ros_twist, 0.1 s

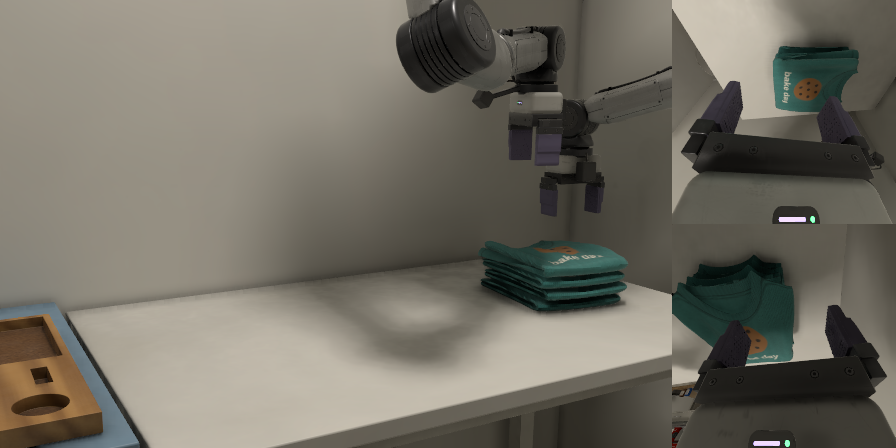R 153 -242 152, 0 0 -100, -7 -100 0, 94. L 25 -34 272, 0 0 -100, 96 -27 0, 94. Base. Camera -984 816 385, 89 -43 -18, -43 -90 0

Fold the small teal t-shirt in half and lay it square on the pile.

right_twist: {linear: {x: 0.000, y: 0.000, z: 0.000}, angular: {x: 0.00, y: 0.00, z: 0.00}}
right_gripper: {position: 0.094}
left_twist: {linear: {x: 0.055, y: 0.008, z: -0.047}, angular: {x: 0.00, y: 0.01, z: -0.54}}
left_gripper: {position: 0.094}
cmd_vel: {linear: {x: 0.000, y: 0.000}, angular: {z: 0.00}}
